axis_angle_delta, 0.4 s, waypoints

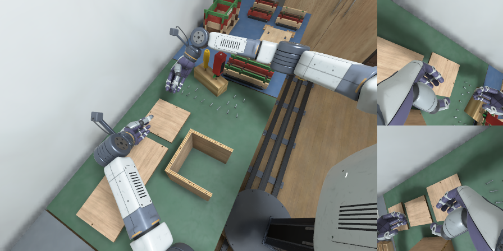R 696 -207 196, -15 94 -32, 63 -16 -76, 35, tips 15 22 124, 21 72 125, 4 73 125, -13 74 121, -28 74 109. L 696 -33 195, -15 -94 -31, -63 -15 76, 36, tips 15 -21 125, 21 -73 126, 4 -72 125, -13 -72 122, -27 -76 110. Base. Camera 376 175 773, 26 -40 -88, -87 -49 -3

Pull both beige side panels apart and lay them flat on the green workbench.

right position: -1.1 0.9 0.9; rotation: -0.11 -0.60 0.79 18.7; gripper: 2.3; thumb: 0.0 0.3 0.0; index: 0.0 -0.2 0.0; middle: 0.0 -0.1 0.0; ring: 0.0 -0.3 0.0; little: 0.0 -0.1 0.0
left position: -1.1 2.1 1.0; rotation: 0.11 -0.59 -0.80 19.2; gripper: 2.7; thumb: 0.0 -0.7 -0.1; index: 0.0 0.5 -0.1; middle: 0.0 0.2 0.0; ring: 0.0 0.1 0.0; little: 0.0 0.3 0.0
base: 0.0 0.0 0.0
